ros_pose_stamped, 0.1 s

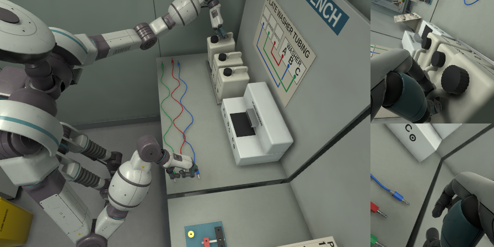R 575 -200 965, 7 -31 -95, 99 12 3, 11, tips 24 36 133, 26 80 136, 8 54 93. L 818 650 1108, 55 1 -83, -1 100 0, 0, tips 25 -50 152, 30 -66 154, 7 -70 154. Base. Camera 593 -540 1894, -1 56 -83, 100 1 -1
right_pose: {position: {x: 0.5749, y: -0.2004, z: 0.9646}, orientation: {x: 0.656, y: 0.737, z: -0.094, w: 0.131}}
right_gripper: {position: 0.0110}
right_thumb: {thumb_x: 0.0242, thumb_y: 0.0358, thumb_z: 0.1330}
right_index: {index_x: 0.0264, index_y: 0.0802, index_z: 0.1356}
right_middle: {middle_x: 0.0083, middle_y: 0.0542, middle_z: 0.0925}
left_pose: {position: {x: 0.8178, y: 0.6495, z: 1.1085}, orientation: {x: -0.003, y: 0.958, z: 0.003, w: 0.287}}
left_gripper: {position: 0.0000}
left_thumb: {thumb_x: 0.0252, thumb_y: -0.0502, thumb_z: 0.1523}
left_index: {index_x: 0.0299, index_y: -0.0657, index_z: 0.1539}
left_middle: {middle_x: 0.0066, middle_y: -0.0704, middle_z: 0.1544}
base: {forward: 0.0000, left: 0.0000, turn_left: 0.000}

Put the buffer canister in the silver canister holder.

right_pose: {position: {x: 0.5725, y: -0.2024, z: 0.9657}, orientation: {x: 0.656, y: 0.737, z: -0.093, w: 0.131}}
right_gripper: {position: 0.0109}
right_thumb: {thumb_x: 0.0241, thumb_y: 0.0362, thumb_z: 0.1332}
right_index: {index_x: 0.0264, index_y: 0.0804, index_z: 0.1357}
right_middle: {middle_x: 0.0082, middle_y: 0.0536, middle_z: 0.0925}
left_pose: {position: {x: 0.8176, y: 0.6472, z: 1.1161}, orientation: {x: -0.003, y: 0.958, z: 0.004, w: 0.288}}
left_gripper: {position: 0.0003}
left_thumb: {thumb_x: 0.0247, thumb_y: -0.0726, thumb_z: 0.1424}
left_index: {index_x: 0.0290, index_y: -0.0502, index_z: 0.1472}
left_middle: {middle_x: 0.0065, middle_y: -0.0615, middle_z: 0.1498}
